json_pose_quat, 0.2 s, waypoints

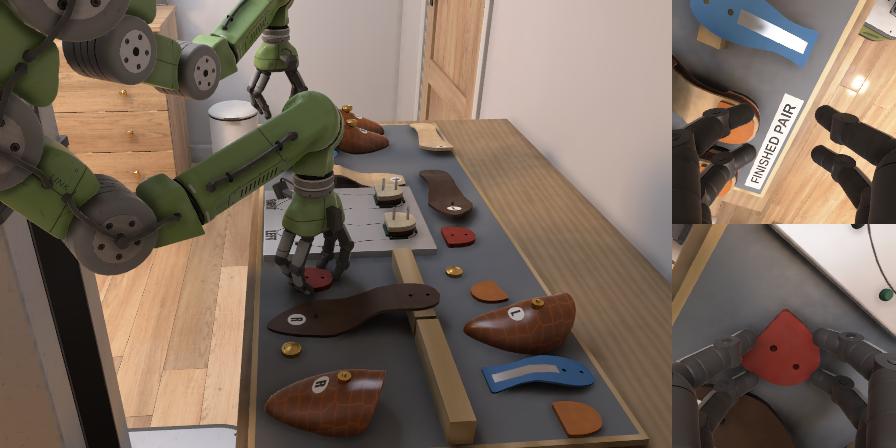R 331 -25 24, 0 0 -100, 76 65 0, 42, tips 19 -28 146, 18 30 146, -18 29 146, -18 -29 146. L 272 501 125, 0 0 -100, -92 -38 0, 47, tips 19 31 147, 18 -31 147, -18 -31 147, -18 32 146. Base. Camera 300 -845 565, 7 87 -48, 100 -7 1
{"right": {"position": [0.331, -0.025, 0.024], "rotation": [0.001, 0.421, 0.907, 0.001], "gripper": 0.042, "thumb": [0.019, -0.028, 0.146], "index": [0.018, 0.030, 0.146], "middle": [-0.018, 0.029, 0.146], "ring": [-0.018, -0.029, 0.146]}, "left": {"position": [0.272, 0.501, 0.125], "rotation": [0.001, 0.832, -0.555, -0.002], "gripper": 0.047, "thumb": [0.019, 0.031, 0.147], "index": [0.018, -0.031, 0.147], "middle": [-0.018, -0.031, 0.147], "ring": [-0.018, 0.032, 0.146]}, "base": [0.000, 0.000, 0.000]}

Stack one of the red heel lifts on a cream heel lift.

{"right": {"position": [0.334, -0.022, 0.031], "rotation": [0.001, 0.421, 0.907, -0.001], "gripper": 0.027, "thumb": [0.018, -0.021, 0.145], "index": [0.018, 0.023, 0.144], "middle": [-0.018, 0.020, 0.144], "ring": [-0.018, -0.025, 0.145]}, "left": {"middle": [-0.018, -0.032, 0.146], "ring": [-0.018, 0.031, 0.146]}}
